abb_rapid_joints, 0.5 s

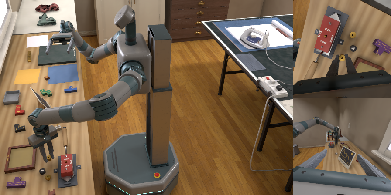R joints 32 42 8 126 -69 79 -12, 490 -197 1082, 23 95 -23, 96 -26 -11, 128. L joints -50 118 35 103 -76 69 152, 545 483 846, -1 0 -100, 84 55 -1, 24. Torso joints 592. Base. Camera 281 1664 2016, -16 -80 -58, -98 18 1
T_ROB_R: MoveAbsJ [32.5,41.8,7.6,126.3,-69.0,78.8,-12.1], vmax, fine, tool0;
T_ROB_R: g_MoveTo 128.0;
T_ROB_L: MoveAbsJ [-50.2,117.7,34.5,102.9,-76.0,68.6,152.2], vmax, fine, tool0;
T_ROB_L: g_MoveTo 24.2;
Set_torso [591.9];
Set_base [0.0,0.0,0.0];

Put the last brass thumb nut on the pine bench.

T_ROB_R: MoveAbsJ [32.4,41.8,7.7,126.3,-69.0,78.8,-12.2], vmax, fine, tool0;
T_ROB_L: MoveAbsJ [-51.7,120.0,30.4,102.3,-76.0,62.1,150.3], vmax, fine, tool0;
T_ROB_L: g_MoveTo 14.8;
Set_base [0.0,0.2,0.0];
